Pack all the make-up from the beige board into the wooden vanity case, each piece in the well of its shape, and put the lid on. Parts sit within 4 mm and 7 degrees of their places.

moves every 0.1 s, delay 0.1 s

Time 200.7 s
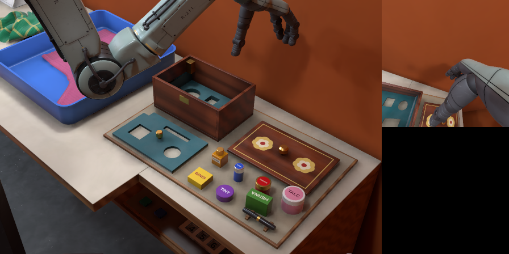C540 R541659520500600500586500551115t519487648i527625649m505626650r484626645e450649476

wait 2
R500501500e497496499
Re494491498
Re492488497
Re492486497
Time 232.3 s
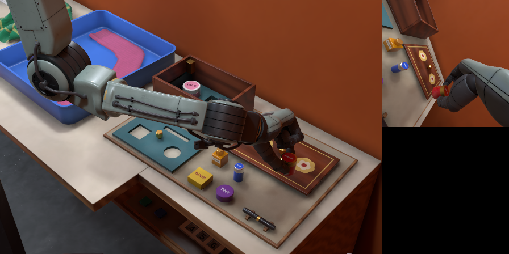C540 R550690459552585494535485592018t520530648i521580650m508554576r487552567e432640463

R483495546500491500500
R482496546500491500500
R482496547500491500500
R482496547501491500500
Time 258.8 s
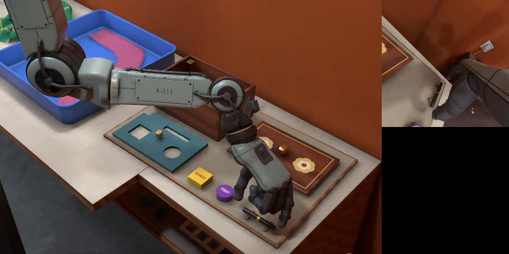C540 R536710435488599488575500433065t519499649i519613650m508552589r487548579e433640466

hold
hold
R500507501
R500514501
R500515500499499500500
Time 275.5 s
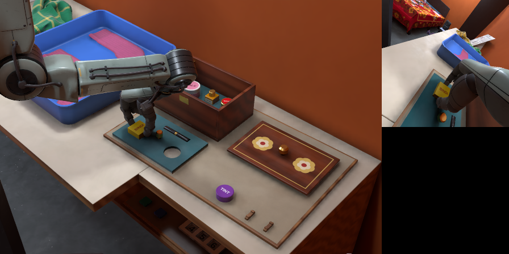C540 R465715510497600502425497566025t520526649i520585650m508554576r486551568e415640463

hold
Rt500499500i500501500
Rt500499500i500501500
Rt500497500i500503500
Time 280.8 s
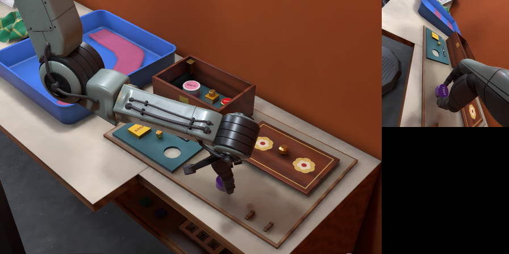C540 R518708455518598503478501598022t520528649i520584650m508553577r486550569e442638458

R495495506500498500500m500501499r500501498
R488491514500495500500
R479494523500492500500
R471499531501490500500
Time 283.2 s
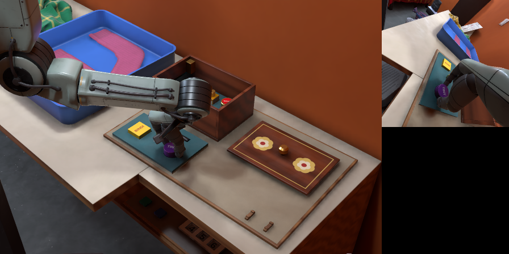C540 R487715490515598511441500581022t520528649i520584650m508554576r486551567e417640467

hold
Rt500506499i500495499
R500501500t499500500i500499500
Rt500499500i500501500
hold
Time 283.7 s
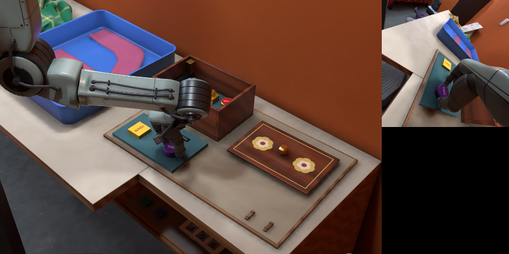C540 R487715490515598511441500581023t519527649i520584650m508554576r486551567e417640467

Rt500499500i500501500
Ri500501500
Rt500496500i500504500
Rt500497500m500500501r500499501
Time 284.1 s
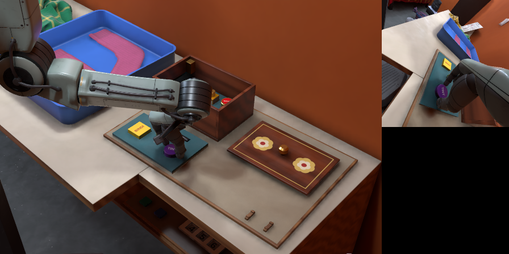C540 R487715490515598511441500581026t519525649i520586650m508554576r486551567e417640467

Rm500499506r500498506
R500498500m500499507r500499507
R499490500m500500507r500500508
R499481502m500500507r500499506
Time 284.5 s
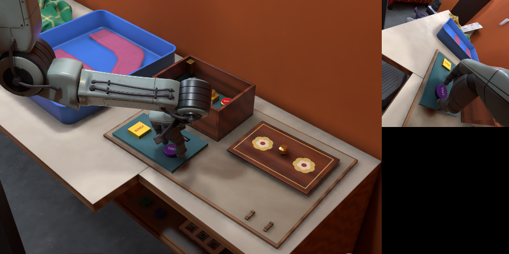C540 R487713490515598511441500581030t519523649i520590650m508553583r487550574e416640467

R496476507498504502500m500499506r500498505
R493475512497508504500m500499504r500499503
R491485515498510506500
R491497515498510506500m500500501
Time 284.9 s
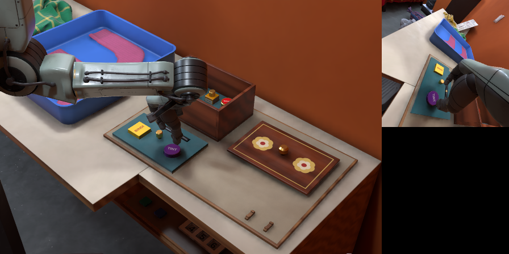C540 R485704494512599507448500585029t519523649i520590650m508552589r487548579e413640466

R494505511498508504500
R496509506499505502500
R498507503
R499502501
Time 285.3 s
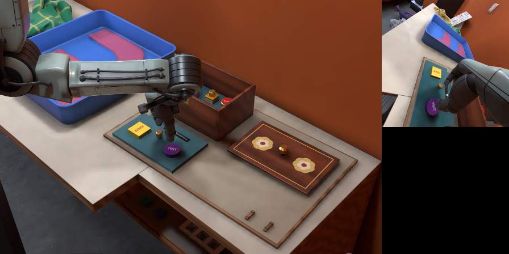C540 R482707498507600503457500590029t519523649i520590650m508552589r487549580e411639465

R500500500501500500500
hold
hold
Rt500497501i500505501m499500505
Rt500486502i503514502m498504524
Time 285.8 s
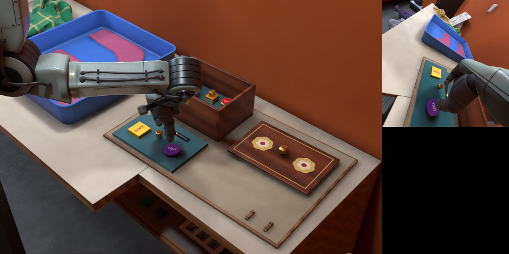C540 R482707498507600504457499590029t519523649i520590650m508552589r487549580e411639466

Rt501476501i505523501m497530549
Rt501474499i507525499m499557551
Rt500478497i504520497m502565532
Rt500488497i506511497m502538509
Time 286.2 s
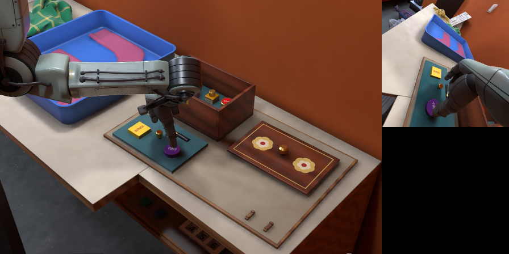C540 R482707498507600504457499590079t520499650i525614652m506581640r487549580e411639466

Rm502520501
Rm501508500
Rt500502501i501500500m500497500
R499500501500501501500t500506501i500498499m500490499
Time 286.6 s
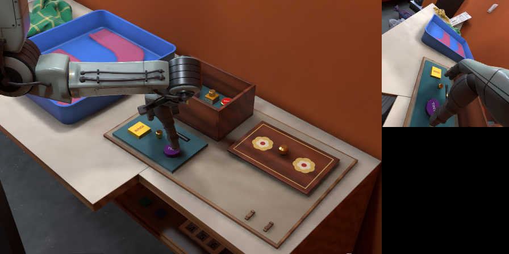C540 R482707498507600504457499590115t520487647i531620651m508624650r487549580e411639466

Rt500509501i500495499m500490499
R499500502499501501500t500511501i500492499m500491500
R499500502i500491499m500491500
R499500502500501500500t500506499i500491500m500490500
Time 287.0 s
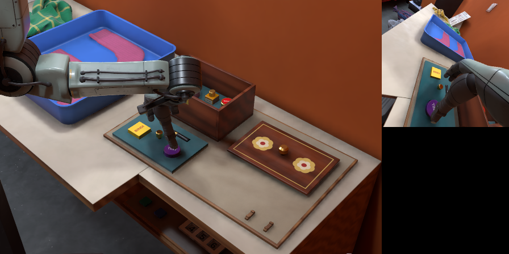C540 R481707498505600503458500591094t520499651i530612650m508611650r487549580e411639465

R499500502500502500500t500504498i500490500m500489500
Rt500507499i500490500m500489500
R499499501500501501500t500509500i500489500m500489500
R499499502500501501500t500510500i500490500m500489500
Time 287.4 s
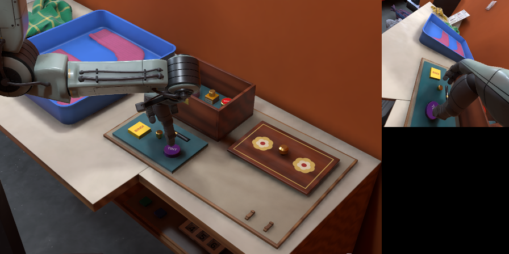C540 R481707499505600503460500591076t520505649i530601650m508599650r487549580e410639465

R500500502500501501500t500511500i500489500m500489500
R499500502499502501500t500511500i500489500m500489500
R499500502t500511500i500489500m500494500
R499500502500501500500t500510500i500495500m500495500
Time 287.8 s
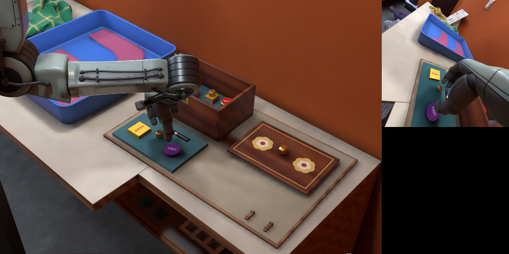C540 R481707500504600502462500592049t520518649i530587650m508584650r487549580e410639465

R499500502t500511500i500495500m500496500
R499500501500501501500t500499500i500499500m500499500
R499500501t500503499i500495499m500497499r500500499
R499500501500501500500t500501500i500498500m500499500r500500501
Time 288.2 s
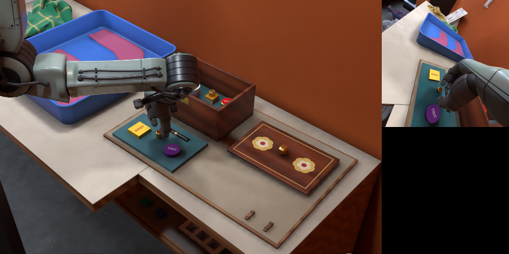C540 R480707501503600502463500593032t520529649i530580650m508579650r487549580e410639465

R499500502500501500500t500505500r500500501
R499500502500501501500t500504500
R500500501499501501500t500502500i500499500m500499500r500500499
R500500501t500505499i500497499m500497499r500500498
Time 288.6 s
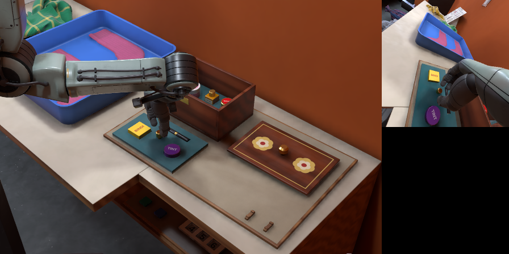C540 R479707501502600502464499593027t520532649i530578650m508578650r487549580e409639465

R499500501500501500500t500502500i500501500m500501500r500500499
R499500501m500501500r500500501
R499499501500501501500r500500501
R499500502500501501500
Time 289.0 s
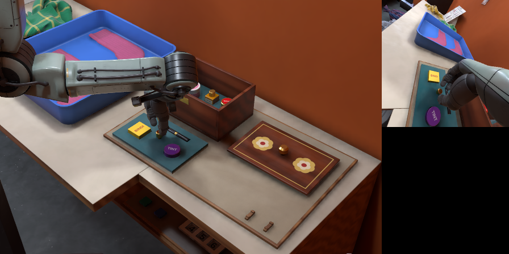C540 R479707502502600501466500594024t520534648i530578650m508578649r487549579e409639465

R499500502500501500500
R499500501500501500500
R499500501500501501500
R499500501499501501500
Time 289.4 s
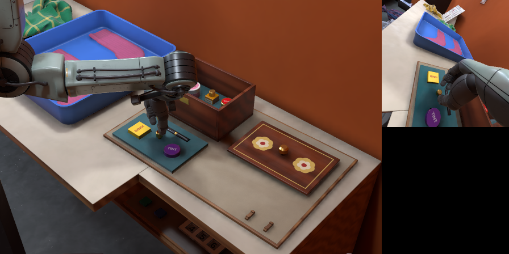C540 R479707502501600501467500595025t520534649i530578650m508578649r487549580e409639464

R499500501
R500500501500501500500
hold
hold
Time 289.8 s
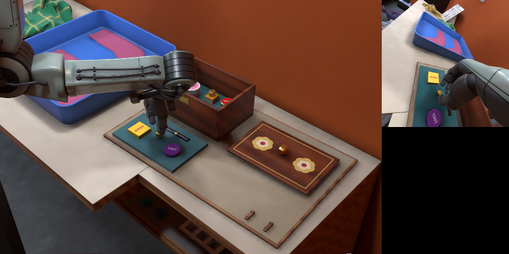C540 R479707503500600500469500595025t520534649i530578650m508578649r487549580e408639464

hold
hold
R499508501
R499516502
R500517502
